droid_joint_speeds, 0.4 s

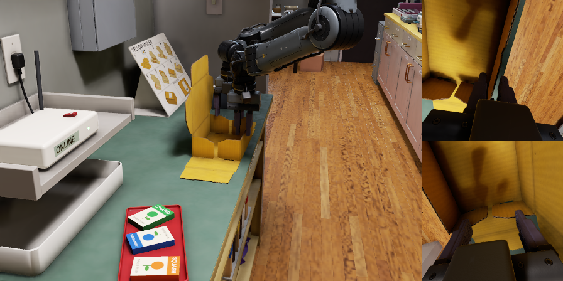R joints -8 8 -28 84 -13 -72 -44, 315 -113 880, 1 0 -100, 100 -9 1, 75. L joints -9 11 -44 87 -6 -72 -38, 244 47 878, 0 -1 -100, -100 -1 0, 22. Torso joints 718. Base. Camera 62 1352 1350, 20 -91 -36, -98 -21 0

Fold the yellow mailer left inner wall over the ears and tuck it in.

[0.01, -0.01, 0.01, -0.01, -0.01, 0.00, 0.00, 0.19, -0.31, -0.08, 0.79, 0.28, 0.01, -0.08, 0.21, 0.34, 0.000, 0.000, 0.000, 0.000]
